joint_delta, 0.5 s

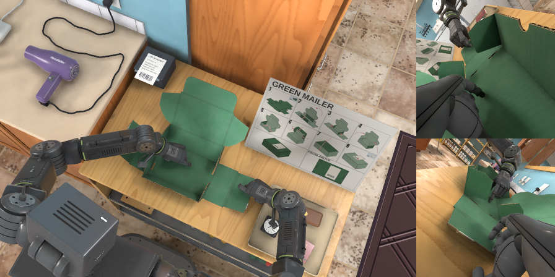R joints 26 51 -46 72 115 -60 -94, 459 -264 789, 4 24 -97, 16 96 24, 30, tips 13 10 91, 13 69 92, 5 36 62, -8 33 56, -18 33 50. L joints 38 27 -65 88 61 -49 -37, 467 10 792, 11 0 -99, -15 99 -1, 57, tips 13 10 103, 13 -84 105, 5 -37 62, -8 -34 55, -18 -33 50. Torso joints 774. Base. Camera 86 -252 2230, 33 13 -94, 41 -91 2

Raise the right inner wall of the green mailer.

R495498497521491519520499t500499499i500500500m500500500r500500499l500500500 L496494494482501503491485t503496501i502509502m500500499l500500499 T499 B500500500
